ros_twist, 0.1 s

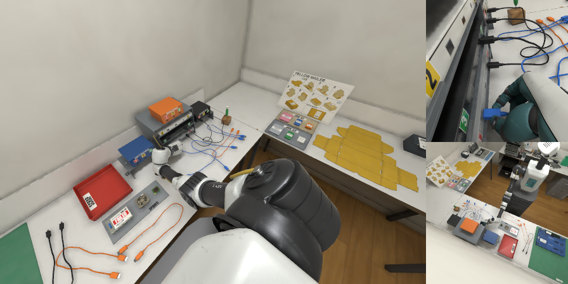R 614 -350 53, 67 -16 -72, -30 -95 -6, 0, tips 11 42 122, 15 64 126, 7 45 62, -10 43 56, -22 42 51. Base. Head -50 48. Camera 39 -64 749, 43 -51 -74, -77 -64 0

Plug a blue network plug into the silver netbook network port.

twist: {linear: {x: 0.008, y: 0.004, z: 0.007}, angular: {x: -0.04, y: -0.02, z: -0.02}}
gripper: {position: 0.000}
thumb: {thumb_x: 0.000, thumb_y: 0.000, thumb_z: 0.000}
index: {index_x: 0.000, index_y: 0.000, index_z: 0.000}
middle: {middle_x: 0.000, middle_y: 0.000, middle_z: 0.000}
ring: {ring_x: 0.000, ring_y: 0.000, ring_z: 0.000}
little: {little_x: 0.000, little_y: 0.000, little_z: 0.000}
cmd_vel: {linear: {x: 0.000, y: 0.000}, angular: {z: 0.00}}
head: {pan: 0.00, tilt: 0.00}
